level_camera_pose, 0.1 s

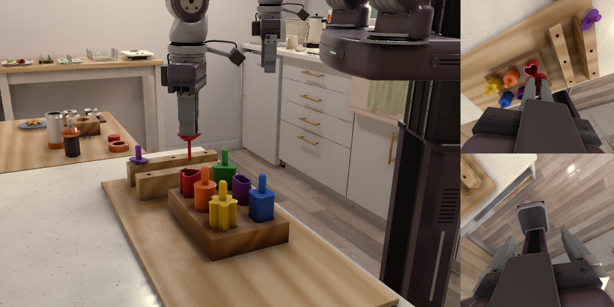R 103 156 1191, 0 100 0, -2 0 100, 94. L -76 219 788, -1 100 1, 16 -1 99, 12. Base. Camera 397, 0 32 95, 100 -1 0
R526539548500600500498500600094 L481555447499600501516499599012 B500500500

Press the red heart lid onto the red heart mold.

L482557444500600500510500599000
